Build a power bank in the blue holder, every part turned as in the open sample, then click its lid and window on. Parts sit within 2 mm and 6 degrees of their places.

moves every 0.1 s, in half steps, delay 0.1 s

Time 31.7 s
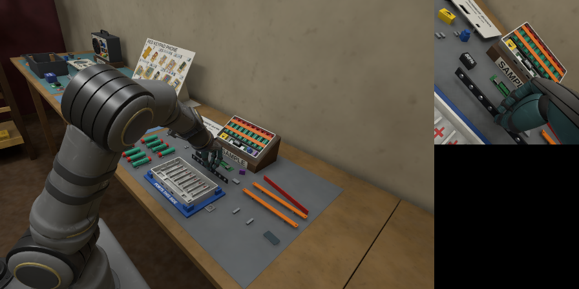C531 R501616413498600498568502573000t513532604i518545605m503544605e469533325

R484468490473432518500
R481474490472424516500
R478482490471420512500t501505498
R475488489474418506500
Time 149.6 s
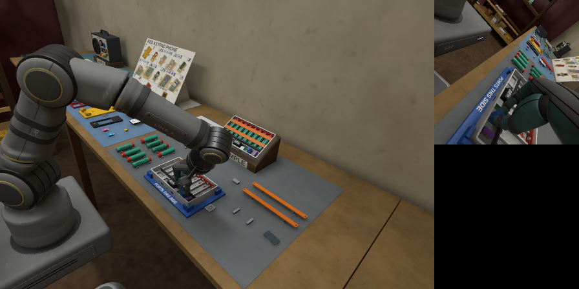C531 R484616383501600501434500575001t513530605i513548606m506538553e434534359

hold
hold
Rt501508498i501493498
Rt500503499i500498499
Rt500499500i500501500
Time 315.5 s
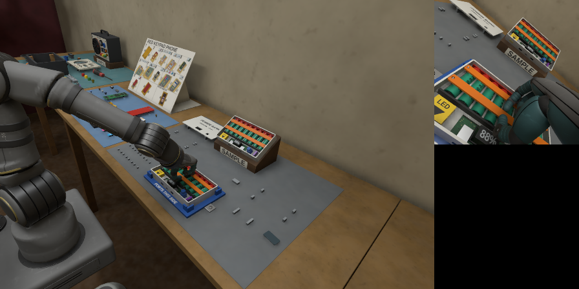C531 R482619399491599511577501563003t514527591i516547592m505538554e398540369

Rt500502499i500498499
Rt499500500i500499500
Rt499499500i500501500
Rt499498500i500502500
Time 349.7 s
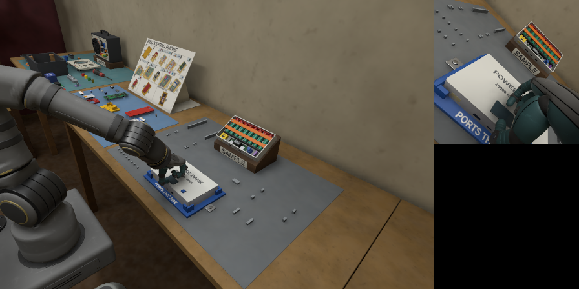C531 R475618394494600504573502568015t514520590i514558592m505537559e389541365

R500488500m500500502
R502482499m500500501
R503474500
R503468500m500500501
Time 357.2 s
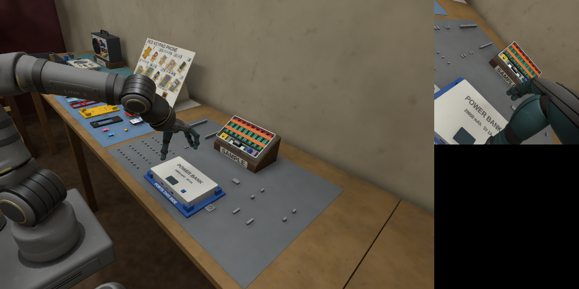C531 R479594398500600500573500569081t513490603i518589604m503589605e385542367

done
